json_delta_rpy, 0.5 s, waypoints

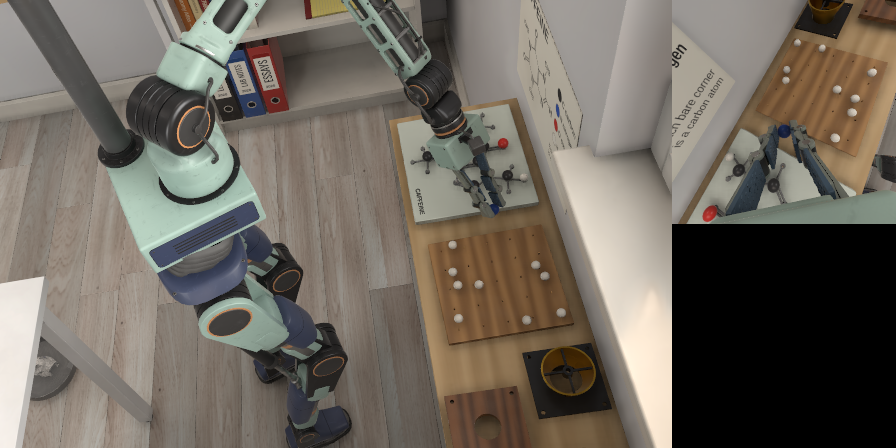R 504 -212 86, 17 -47 -87, -95 -32 -1, 21. Base. Camera 30 -906 1260, 13 57 -81, 88 -44 -16

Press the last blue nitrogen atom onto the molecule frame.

{"arm": {"position": {"x": -1.7, "y": 112.7, "z": -6.0}, "rotation": {"roll": -0.2, "pitch": -0.1, "yaw": -8.4}, "grip": 0.00}, "base": {"forward": 0.4, "left": 0.6, "turn_left": 0.0}}
